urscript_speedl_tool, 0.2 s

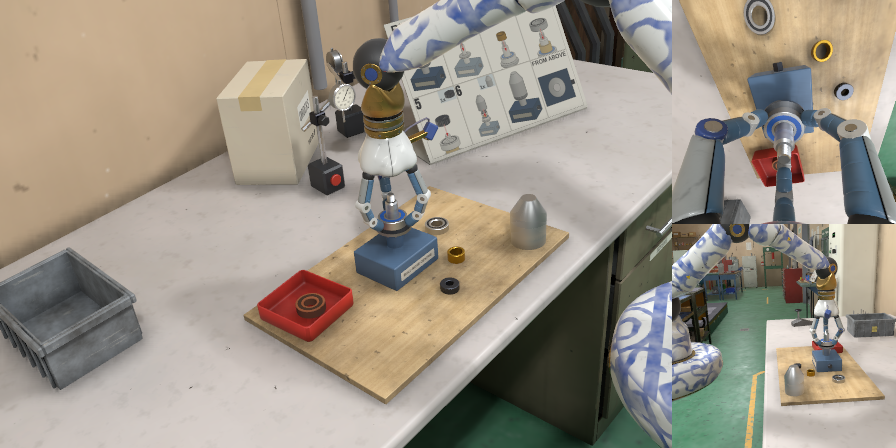R 12 623 1002, -1 100 0, 12 0 -99, 42, tips 0 -29 146, 25 15 146, -24 14 147. Base. Camera 736, -7 53 85, 99 12 0

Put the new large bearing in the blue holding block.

speedl(in_tool([0.000, 0.000, 0.000, 0.00, 0.00, 0.00]), a=5)
rq_move(177)
set_thumb([0.000, -0.020, 0.005])
set_index([0.027, 0.016, 0.006])
set_middle([-0.027, 0.016, 0.006])
set_base([0.000, 0.000, 0.00])
